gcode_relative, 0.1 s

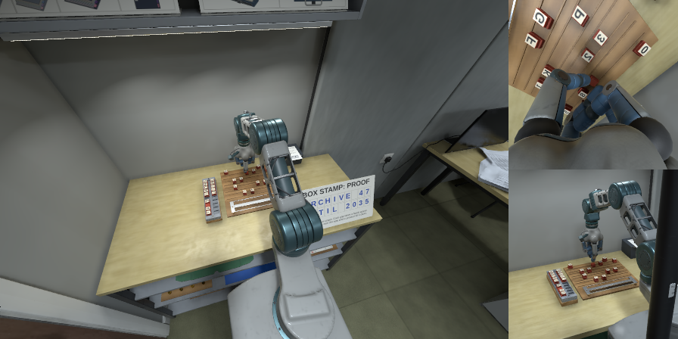R 704 22 68, -1 1 -100, 99 -11 -1, 23, tips 0 -20 157, -23 0 97, 0 22 157, 15 0 128. Base. Camera 19 143 752, 68 -17 -71, -24 -97 0

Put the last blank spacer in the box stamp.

G91 G1 X1.1 Y-1.4 Z-5.5 A-0.1 B0.1 C0.6 S22.9
